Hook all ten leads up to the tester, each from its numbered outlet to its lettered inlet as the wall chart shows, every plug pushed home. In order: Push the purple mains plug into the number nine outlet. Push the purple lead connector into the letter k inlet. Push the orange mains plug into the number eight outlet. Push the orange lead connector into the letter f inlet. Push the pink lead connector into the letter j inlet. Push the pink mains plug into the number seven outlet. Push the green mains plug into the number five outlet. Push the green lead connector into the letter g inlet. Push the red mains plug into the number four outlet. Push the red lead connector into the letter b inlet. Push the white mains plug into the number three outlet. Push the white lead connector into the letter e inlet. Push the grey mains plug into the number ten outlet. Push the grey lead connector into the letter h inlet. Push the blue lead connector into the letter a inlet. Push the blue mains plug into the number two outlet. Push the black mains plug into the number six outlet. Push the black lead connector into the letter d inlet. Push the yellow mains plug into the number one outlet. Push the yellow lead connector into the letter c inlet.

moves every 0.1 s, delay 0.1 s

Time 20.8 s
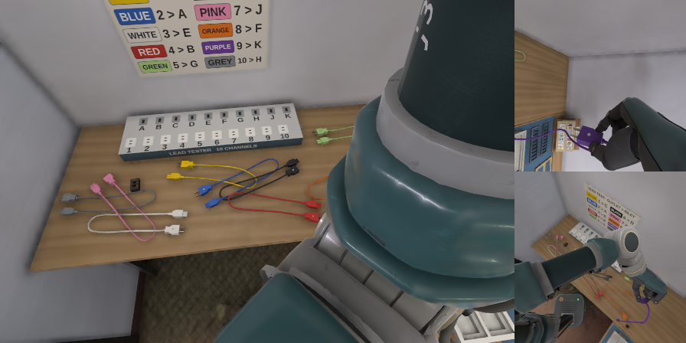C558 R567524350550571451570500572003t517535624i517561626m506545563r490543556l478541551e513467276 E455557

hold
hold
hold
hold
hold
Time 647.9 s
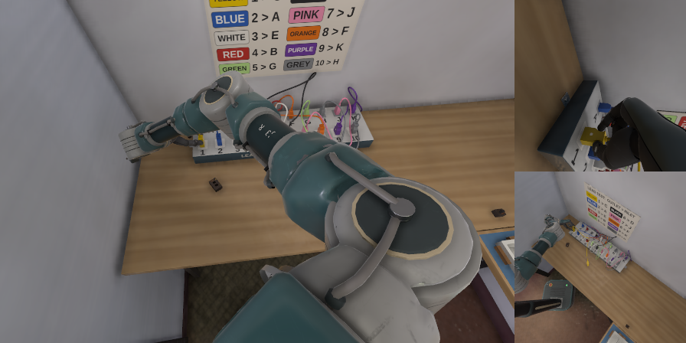C558 R450654382570570514487493599005t512538623i514573626m506545562r490543556l478542551e488575336 E455557

Rt503480501i501502500m500500507r501497505l500499503
Rt502487501i501498500m500500506r500499506l501499505
R499497498500500502500t501493501i501499500m500500506
R496484496500499508500t500494501i500504500r500500504l500500503e511484510
R493468492499499515500t500495500i500504499l500500502e524472519
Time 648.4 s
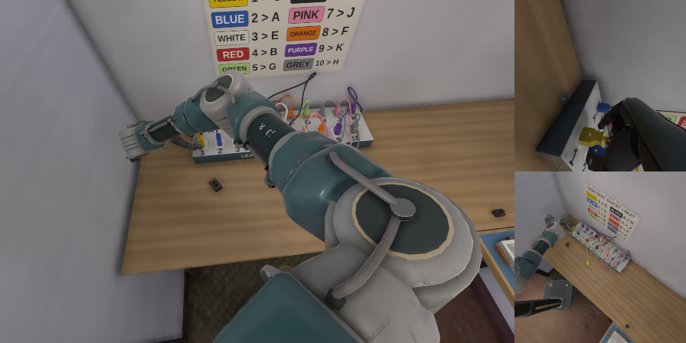C558 R450653382570570514487493599025t515519624i515576626m506544571r490541563l478540556e489575336 E455557

R492457483498498520500i500503500m500500502r500500502l500500502e535468522
R494454473497497522500e543469521
R501455464496493521500r500500501e548471518
R509458459496490519500
R518462457496485516500l501499501
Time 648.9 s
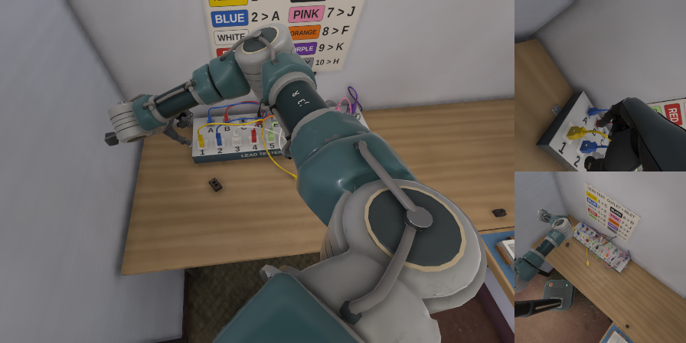C558 R446634372542590514483493598032t515515624i515580626m506544574r490541566l478540559e507559347 E455557

R525469458495481513500
R530477465494478511500
R531484474494476510500e573490494
R532492483493475510500e577492486
R531498490492474509500
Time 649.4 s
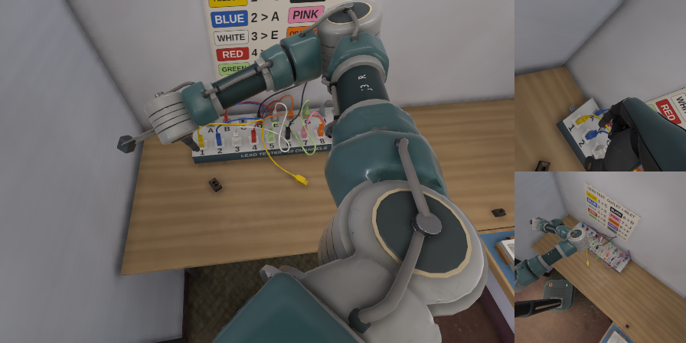C558 R457619354514598514453494588032t515515624i515580626m506544575r490540566l479539560e540552349 E455557

R531502495492474508500
R531504496491474508500
R530505496490475507500
R529505496490475507500
R527506497490476506500
